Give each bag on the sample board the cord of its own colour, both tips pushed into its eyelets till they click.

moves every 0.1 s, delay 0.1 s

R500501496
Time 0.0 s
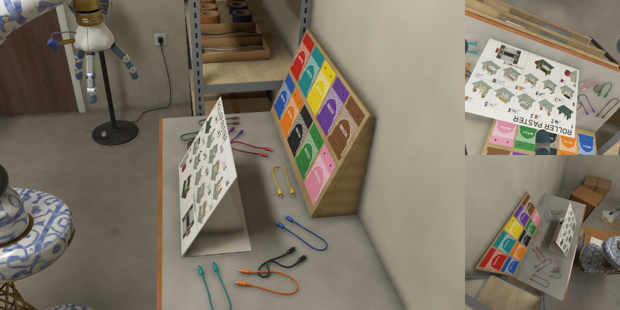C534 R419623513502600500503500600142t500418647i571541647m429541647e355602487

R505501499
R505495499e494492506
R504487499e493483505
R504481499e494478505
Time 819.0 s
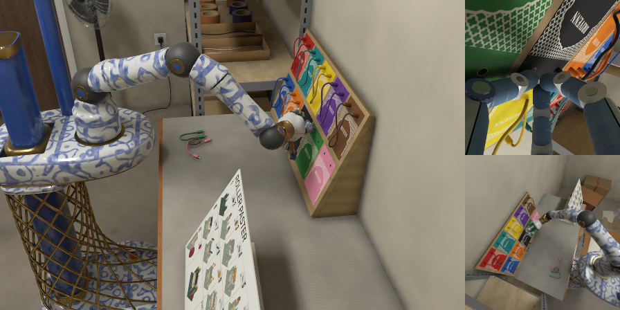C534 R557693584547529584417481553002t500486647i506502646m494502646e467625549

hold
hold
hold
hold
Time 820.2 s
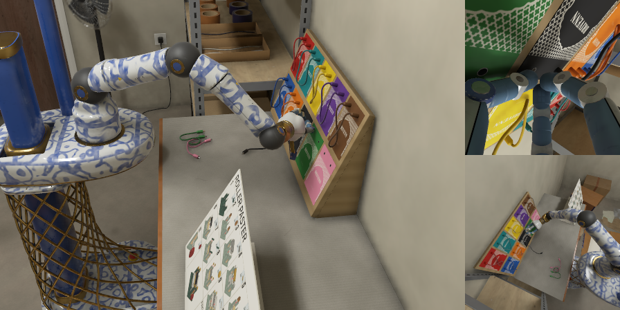C534 R557693584547529583417481553002t500486647i506502646m494502646e467625549

hold
hold
hold
hold
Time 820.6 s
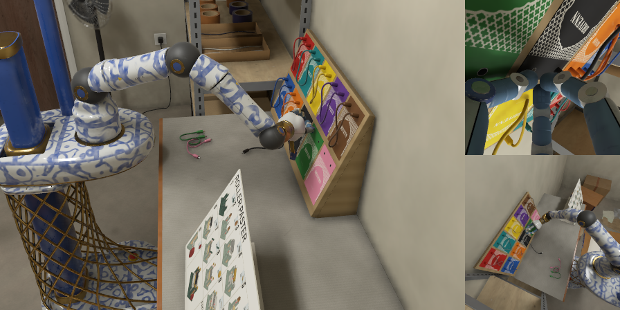C534 R557693584547529583417481553002t500486647i506502646m494502646e467625549

hold
hold
hold
hold
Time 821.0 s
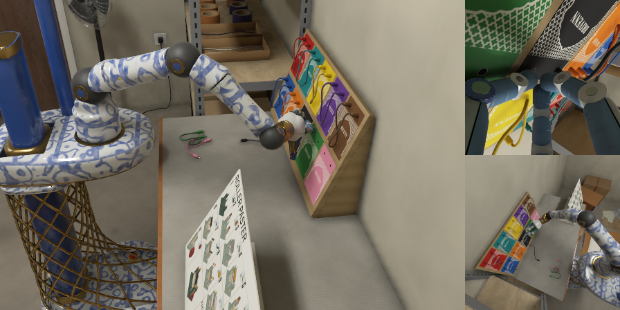C534 R557693584547529583417481553002t500486647i506502646m494502646e467625549

hold
hold
hold
hold
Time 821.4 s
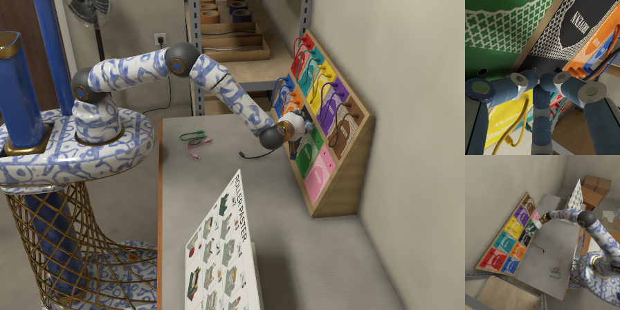C534 R557693584547529583417481553002t500486647i506502646m494502646e467625549

hold
hold
hold
hold
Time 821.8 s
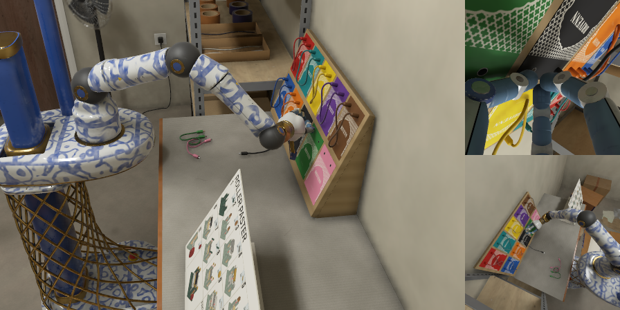C534 R557693584547529583417481553002t500486647i506502646m494502646e467625549

hold
hold
hold
hold
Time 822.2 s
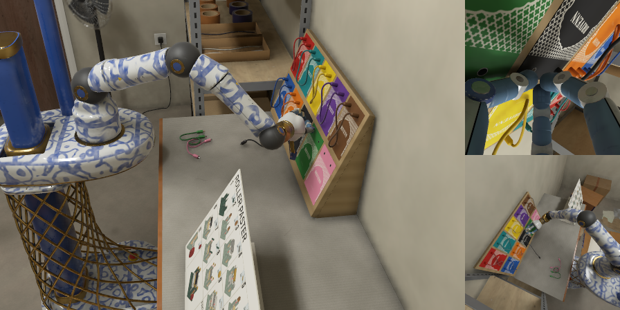C534 R557693584547529583417481553002t500486647i506502646m494502646e467625549

hold
hold
hold
hold
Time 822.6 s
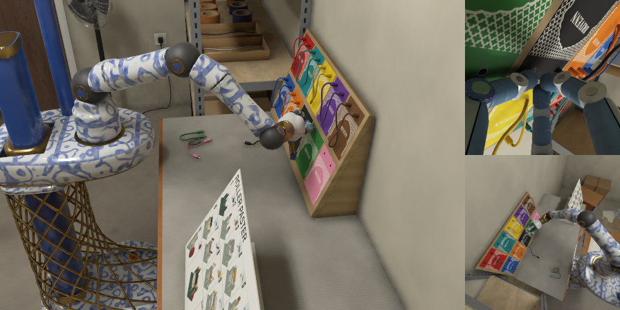C534 R557693584547529583417481553002t500486647i506502646m494502646e467625549

hold
hold
hold
hold
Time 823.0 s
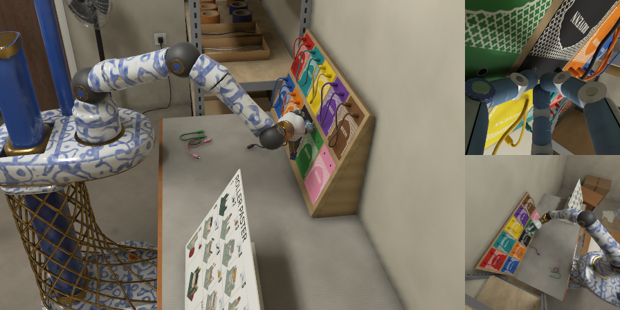C534 R557693584547529583417481553002t500486647i506502646m494502646e467625549

hold
hold
hold
hold
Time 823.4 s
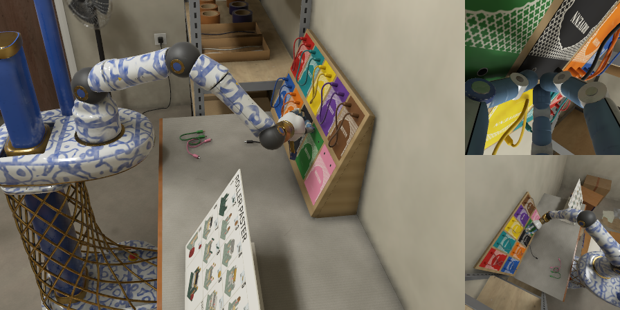C534 R557693584547529583417481553002t500486647i506502646m494502646e467625549

hold
hold
hold
hold
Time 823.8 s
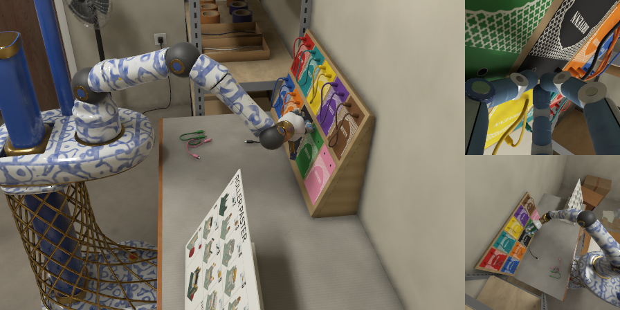C534 R557693584547529583417481553002t500486647i506502646m494502646e467625549

hold
hold
hold
hold
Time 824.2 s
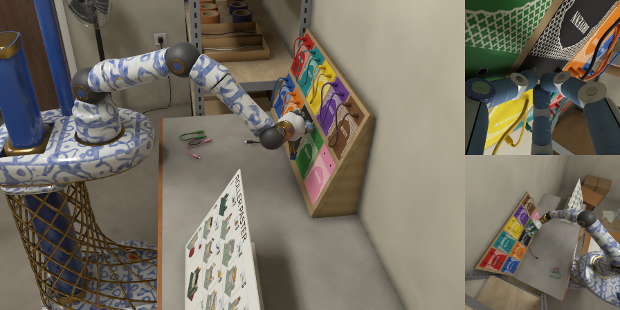C534 R557693584547529583417481553002t500486647i506502646m494502646e467625549

hold
hold
hold
hold
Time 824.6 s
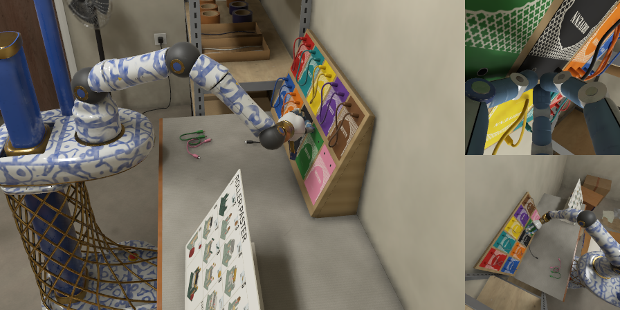C534 R557693584547529583417481553002t500486647i506502646m494502646e467625549

hold
hold
hold
hold
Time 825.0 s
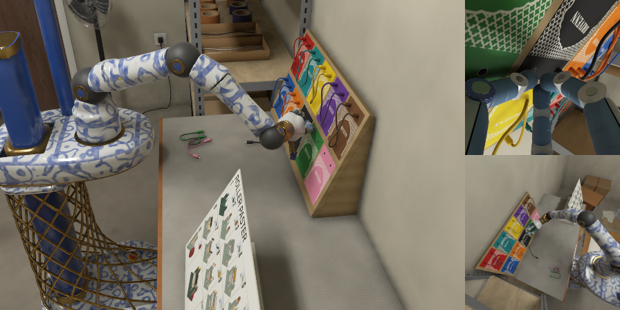C534 R557693584547529583417481553002t500486647i506502646m494502646e467625549

hold
hold
hold
hold
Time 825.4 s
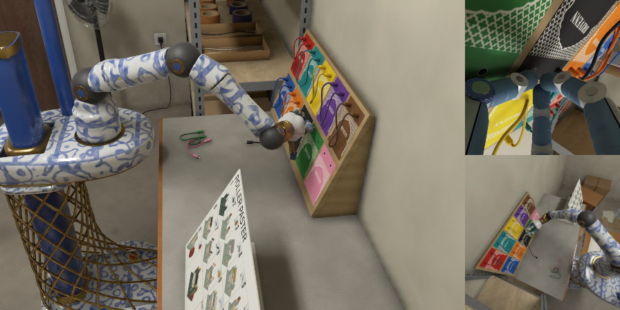C534 R557693584547529583417481553002t500486647i506502646m494502646e467625549

hold
hold
hold
hold
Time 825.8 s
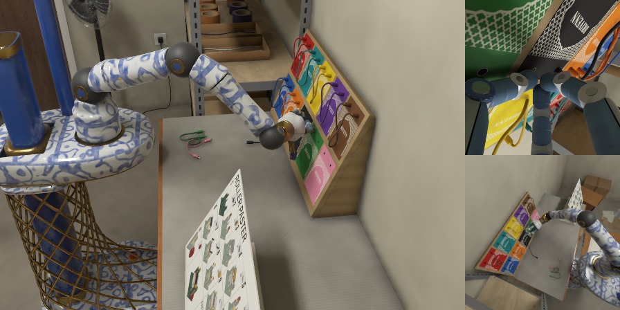C534 R557693584547529583417481553002t500486647i506502646m494502646e467625549

hold
hold
hold
hold
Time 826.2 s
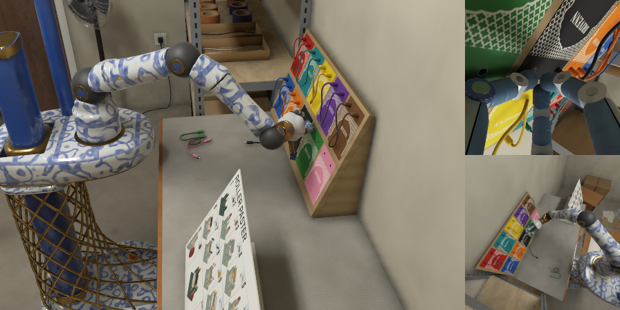C534 R557693584547529583417481553002t500486647i506502646m494502646e467625549

hold
hold
hold
hold
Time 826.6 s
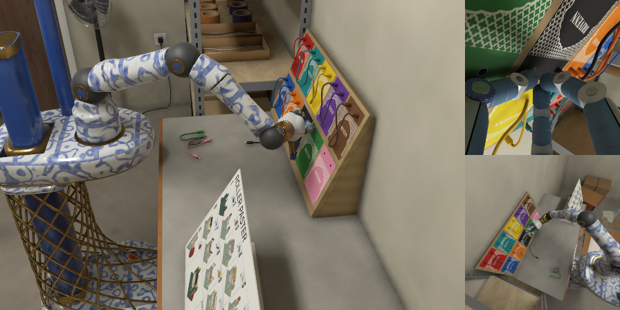C534 R557693584547529583417481553002t500486647i506502646m494502646e467625549

hold
hold
hold
hold
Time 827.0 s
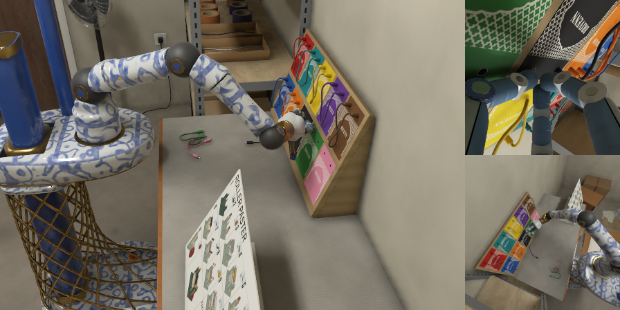C534 R557693584547529583417481553002t500486647i506502646m494502646e467625549

hold
hold
hold
R496498499t500502500i504503500m496503500
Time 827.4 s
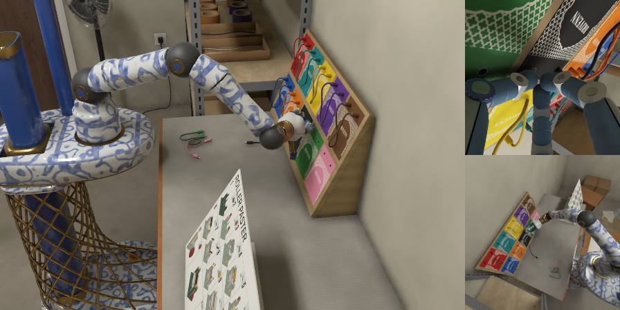C534 R557693584547529583417481553002t500486647i506502646m494502646e467625549

R490496497t500496500i510507501m490507501
R478491494t500495500m490507501
R467487493500501501500t500495500
R462488499500508507500
